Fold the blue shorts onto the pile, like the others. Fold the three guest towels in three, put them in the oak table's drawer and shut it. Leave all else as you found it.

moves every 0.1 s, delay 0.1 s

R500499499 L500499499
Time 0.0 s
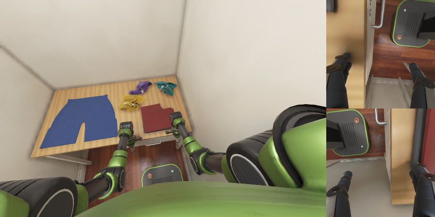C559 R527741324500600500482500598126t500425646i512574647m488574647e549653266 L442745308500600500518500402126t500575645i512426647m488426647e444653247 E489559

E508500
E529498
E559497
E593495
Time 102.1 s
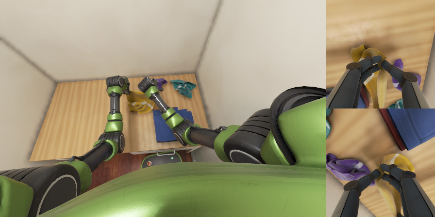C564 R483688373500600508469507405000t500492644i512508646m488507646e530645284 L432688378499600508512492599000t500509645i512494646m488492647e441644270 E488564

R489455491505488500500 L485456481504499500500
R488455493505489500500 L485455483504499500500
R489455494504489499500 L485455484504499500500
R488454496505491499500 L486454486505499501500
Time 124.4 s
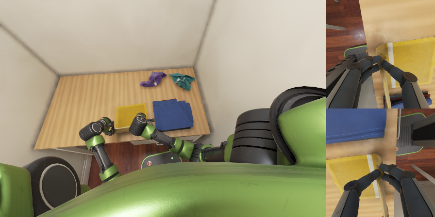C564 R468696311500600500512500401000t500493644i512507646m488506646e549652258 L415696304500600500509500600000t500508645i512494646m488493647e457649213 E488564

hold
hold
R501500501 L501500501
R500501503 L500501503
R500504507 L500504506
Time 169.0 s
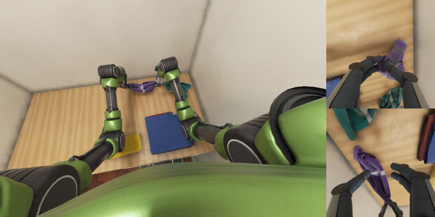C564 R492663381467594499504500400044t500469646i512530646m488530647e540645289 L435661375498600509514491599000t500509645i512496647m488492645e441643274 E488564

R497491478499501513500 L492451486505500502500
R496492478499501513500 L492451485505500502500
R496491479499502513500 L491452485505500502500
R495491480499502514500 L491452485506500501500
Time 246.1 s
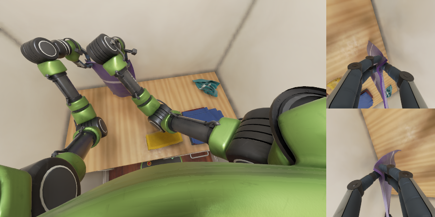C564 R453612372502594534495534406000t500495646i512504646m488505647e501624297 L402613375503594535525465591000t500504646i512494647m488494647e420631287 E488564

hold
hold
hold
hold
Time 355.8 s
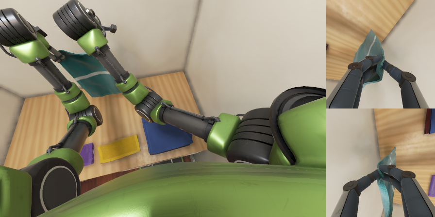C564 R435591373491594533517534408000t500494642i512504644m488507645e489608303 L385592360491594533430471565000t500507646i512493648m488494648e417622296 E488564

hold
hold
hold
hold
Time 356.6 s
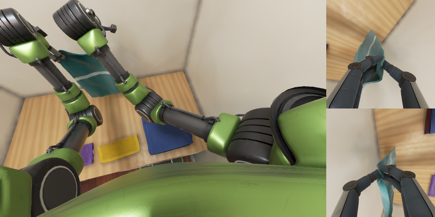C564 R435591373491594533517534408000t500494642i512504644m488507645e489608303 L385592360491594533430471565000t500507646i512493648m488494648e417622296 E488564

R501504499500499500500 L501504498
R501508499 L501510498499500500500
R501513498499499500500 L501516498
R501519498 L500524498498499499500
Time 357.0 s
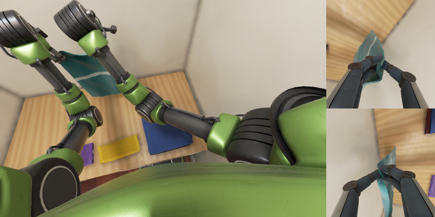C564 R434592373491594533518534408000t500494642i512504644m488507645e490609303 L385593360491594533430471565000t500507646i512493648m488494648e418623295 E488564

R500523497498500499500 L500530497
R500526496498499499500 L500533496498499499500
R500527495498499499500 L501533495
R501527494 L501532495498499500500
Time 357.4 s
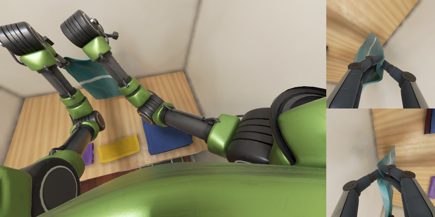C564 R434600372492595531519532407000t500494642i512504644m488507645e492613301 L384603359492595531429473565000t500507646i512493648m488494648e420629289 E488564

R502527494498499500500 L502531494498499499500
R502526493498499500500 L502529493
R503525492497499499500 L503527492498500499500
R504524489497500499500 L504525489497500499500
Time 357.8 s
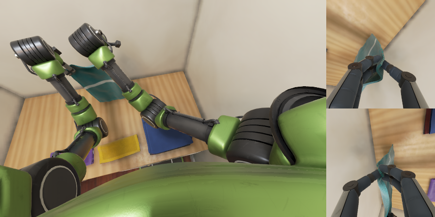C564 R434609370492595529520530407000t500494642i512504644m488507645e495618299 L384613358493596529429475565000t500507646i512493648m488494648e422634283 E488564

R506523484497500499500 L505524485496500499500
R507523479497500499500 L507522480496500499500
R508522475496500499500 L508521476496500500500
R509521472496500499500 L509520473497500500500
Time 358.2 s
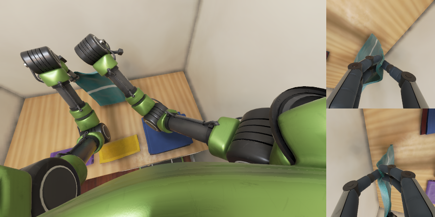C564 R435615366493596526520527406000t500494642i512504644m488507645e497621296 L385620354494597525428478566000t500507646i512493648m488494648e424637279 E488564

R509522470496500499500 L509520472496500499500
R509522470496500499500 L509520472496500499500
R509522472496500499500 L509521473496500499500
R509523474496500499500 L508522474496500499500
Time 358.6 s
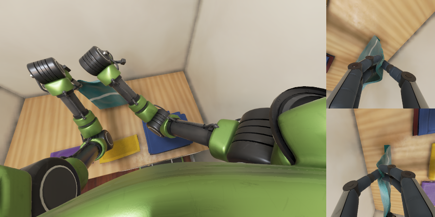C564 R438624357494597522520522405000t500494642i512504644m488507645e501628290 L388628345495598521428481567000t500507646i512493648m488494648e428643270 E488564

R508523475496500499500 L508522475496500499500
R508524475496500499500 L508523476496500499500
R508524475496500499500 L508523476497500499500
R508523476497500499500 L508523476497500499500
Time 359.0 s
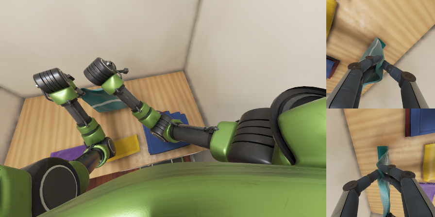C564 R440630350495598518521519404000t500494642i512504644m488507645e504632287 L390634338496598518428485568000t500507646i512493648m488494648e430646264 E488564

R508523476497500499500 L508523476497500499500
R508523476497500499500 L508523476496500499500
R508524476496500499500 L508524476496500499500
R507524476496500499500 L508524476496500499500
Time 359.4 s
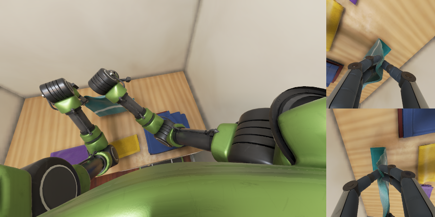C564 R442639342496599514521515403000t500494642i512504644m488507645e509637281 L392643330497599514428488568000t500507646i512493648m488494648e435650253 E488564

R507524477496500499500 L508524476497500499500
R508524477496500499500 L507523476497500499500
R508524477496500499500i500484492 L507523476497500499500
R508523476 L508523476496500500500
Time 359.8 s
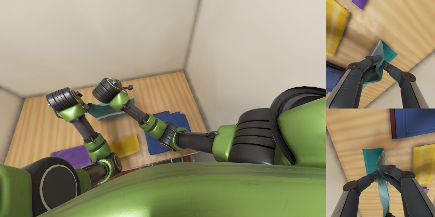C564 R444647334497599510521510403000t500494642i512504644m488507645e513641277 L394651322498599510428492568000t500507646i512493648m488494648e439651244 E488564

R508523476497500499500 L508523476497500500500
R507523477 L508523476497500500500
R507524477497500499500 L508524476497500499500
R507524477 L508524476
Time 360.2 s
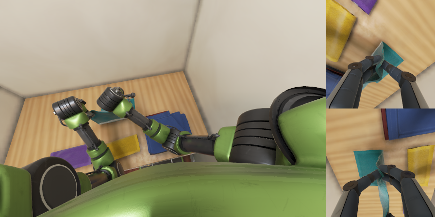C564 R446653328498600507521508402000t500494642i512504644m488507645e517643274 L396657316498600507428494569000t500507646i512493648m488494648e443652238 E488564

R508523477497500499500 L508524476497500499500
R508523477497500499500 L508523476
R507522477 L508523476497500500500
R507523477497500500500 L508523475
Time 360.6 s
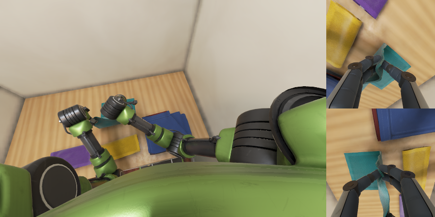C564 R448662320499600504521504402000t500494642i512504644m488507645e523646269 L398666308500600504428497569000t500507646i512493648m488494648e449652226 E488564

R507522478497500500500 L507523476497500500500
R507520480 L506520479
R506517483 L506517482498500499500
R505512488499500500500 L505512487
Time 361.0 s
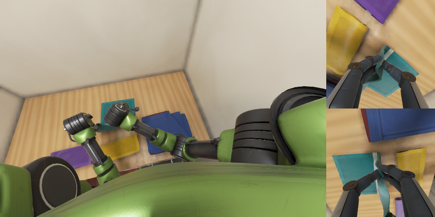C564 R449669314500600501521501402000t500494642i512504644m488507645e527648266 L400673301500600501428499569000t500507646i512493648m488494648e454651219 E488564

R503508491 L504508490
L502504495
hold
hold
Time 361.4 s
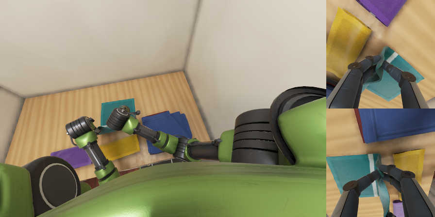C564 R450671311500600501521501402000t500494642i512504644m488507645e529649265 L401676298501600500428500569000t500507646i512493648m488494648e455650217 E488564

hold
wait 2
R501501499499500500500 L501500499
R501503499 L501501500499500500500
R501507498 L500503501
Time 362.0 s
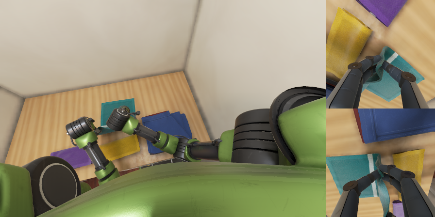C564 R450672311500600500521500402000t500494642i512504644m488507645e529649265 L401676298501600500428500569000t500507646i512493648m488494648e456650217 E488564

R501511498499501499500 L500504502498500500500
R501516498498501499500 L499507504498500500500
R501520498497502499500 L499510505497500500500
R501523498496502500500 L498513507497500499500
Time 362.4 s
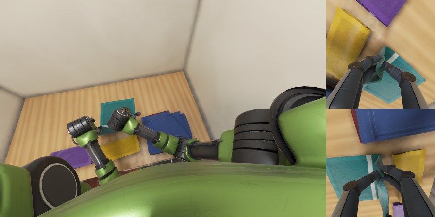C564 R450676311501600499520499402000t500494642i512504644m488507645e529649265 L400678299501600498427502569000t500507646i512493648m488494648e455650218 E488564

R500524499496502500500 L499515508496500499500
R500523502495502499500 L499517508495501499500
R500523505494501499500 L499519508494501499500
R499522508493500499500 L499522509493500499500
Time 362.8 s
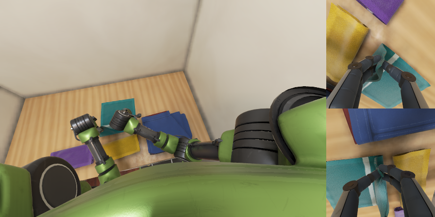C564 R450683311502600494518494402000t500494642i512504644m488507645e530649265 L399683301502600493428506569000t500507646i512493648m488494648e453651221 E488564

R499522510492500499500 L499523509492500499500
R499522510492500499500 L499523510492500499500
R499522510491500498500 L499522509491500498500
R500520508492500499500 L499520508492500498500
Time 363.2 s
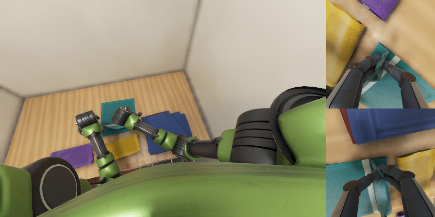C564 R449691313503599485517485403000t500494642i512504644m488507645e528648268 L399690304503599485428513568000t500507646i512493648m488494648e450652225 E488564

R500516507493500499500 L500516506493500499500
R500512505495500499500 L500512505495500499500
R500508503 L501507503
L501504501
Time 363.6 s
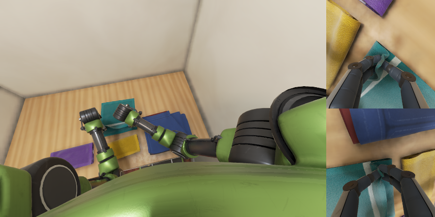C564 R449696316505597477517477404000t500494642i512504644m488507645e525647271 L399696306505597477428520567000t500507646i512493648m488494648e446652231 E488564

L501501500499500500500
hold
hold
hold
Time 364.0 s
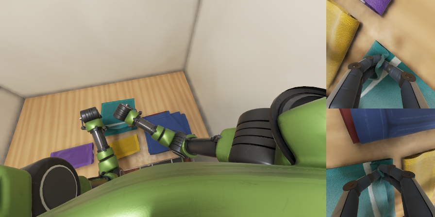C564 R449697316505597477517477404000t500494642i512504644m488507645e525647271 L399696306505597476428520567000t500507646i512493648m488494648e446652231 E488564

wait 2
Rt500518489i500487493m500484492 Lt500473483i500523486m500522487
Rt500504497i500500499m500497498 Lt500491493i500507493m500506494
Rt500487502i500516502m500512501 Lt500511499i500489497m500488498
Rt500481504i500520503m500518502 Lt500520501i500483499m500482500
Rt500479504i500521503m500518502 Lt500522502i500481500m500481500
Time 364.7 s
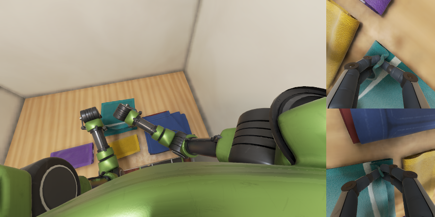C564 R449697316505597477517477404007t500488643i512511645m488513645e525647271 L399696306505597476428520567004t500511644i512489645m488489645e446652232 E488564

Rt500488502i500511501m500510501 Lt500513501i500488501m500488501
Rt500496500i500504500m500503500 Lt500504500i500496500m500496500
Rt500501500
Lt500499500
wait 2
R501499501 L501499501501500500500
R500499503502500501500 L501499503503500501500
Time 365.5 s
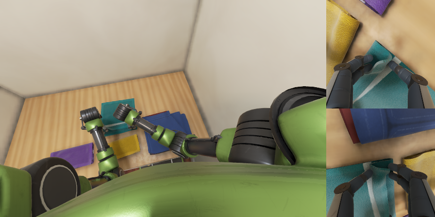C564 R449697316505597477517477404034t500474646i512525646m488525646e525647271 L399696307505597476428520567035t500527645i512474646m488474646e446652232 E488564

R498499507505500501500 L501499507506500501500
R496500510509500502500 L501500510509500502500
R494499514513500503500 L501499515513500503500
R492499517516500503500 L501499519515500503500
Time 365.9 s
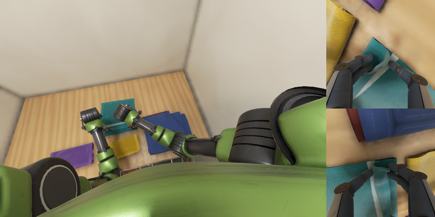C564 R448697318504598483517482403034t500474646i512525646m488525646e525647271 L398697309504598482428515568035t500527645i512474646m488474646e447652231 E488564

R491499521515500503500 L501499523515500503500
R491500523514501503500 L500499524514501503500
R491500524512501503500 L500500525512501503500
R492500524511502503500 L499500525511502502500
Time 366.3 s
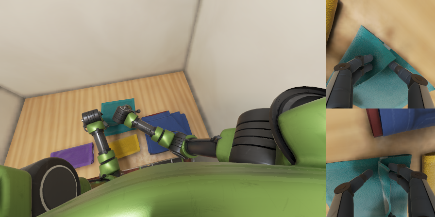C564 R445697326501600498517498401034t500474646i512525646m488525646e525647270 L398697317501600498428502569035t500527645i512474646m488474646e448652229 E488564

R493499524 L498500526508501502500
R494499524505501501500 L496499525505501501500
R495498526 L495498526503501501500
R496498526501501500500 L495498526
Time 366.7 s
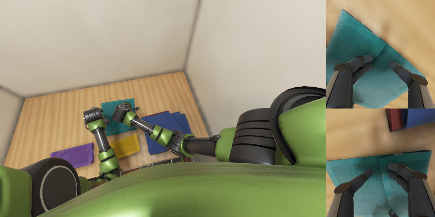C564 R442697335499600507516507401034t500474646i512525646m488525646e522645273 L397697326499600506429495570035t500527645i512474646m488474646e446652232 E488564

R497498526500502500500 L495498526500502500500
R497497526 L494497525
R499495526499502500500 L493495525498501500500
R499493526498502500500 L493493525498501500500
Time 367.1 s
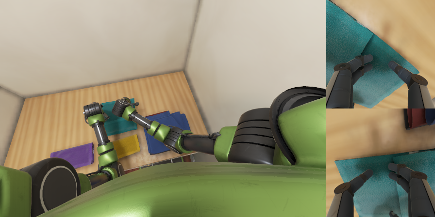C564 R441696343499600506514506401034t500474646i512525646m488525646e518643277 L395696334499600506430495572035t500527645i512474646m488474646e442652240 E488564

R500492526497503500500 L492492525497501500500
R500491526496503500500 L492491525497501499500
R500492526496503500500 L492492524496501499500
R500493526497503500500 L492493525
